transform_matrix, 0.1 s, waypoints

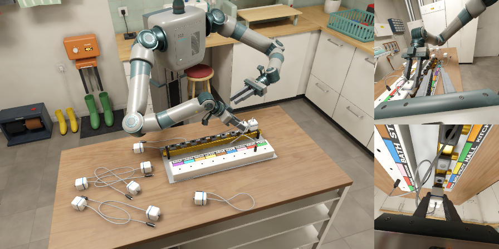R 584 -54 99, 30 64 -70, -91 41 -1, 39. L 470 8 170, -15 -96 -24, -99 16 0, 26. Base. Camera 1254 -900 949, -63 47 -62, 63 77 -5
right matrix: -0.283 -0.911 0.301 0.584 -0.643 0.413 0.645 -0.054 -0.712 -0.011 -0.702 0.099; gripper: 0.039
left matrix: -0.041 -0.988 -0.150 0.470 -0.238 0.155 -0.959 0.008 0.970 -0.004 -0.241 0.170; gripper: 0.026
base: 0.000 0.000 0.000

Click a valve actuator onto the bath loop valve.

right matrix: -0.287 -0.911 0.297 0.584 -0.647 0.413 0.641 -0.054 -0.706 -0.008 -0.708 0.101; gripper: 0.029
left matrix: -0.043 -0.987 -0.153 0.470 -0.239 0.159 -0.958 0.008 0.970 -0.004 -0.243 0.170
base: 0.000 0.000 -0.001
